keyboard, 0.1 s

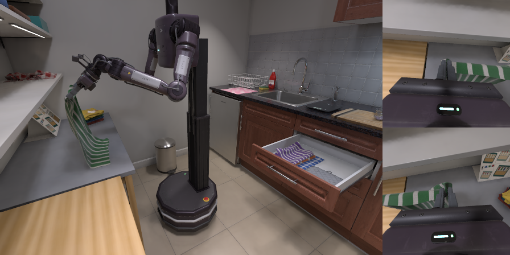R -680 179 1087, -70 62 -35, -43 3 90, 9. L -557 182 828, -71 62 -32, -43 -3 90, 2. Base. Camera 1356, -1 39 92, 100 2 0

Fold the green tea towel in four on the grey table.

R> a8 f9 s4 j1 x4 L> a8 f10 s3 j1 x1
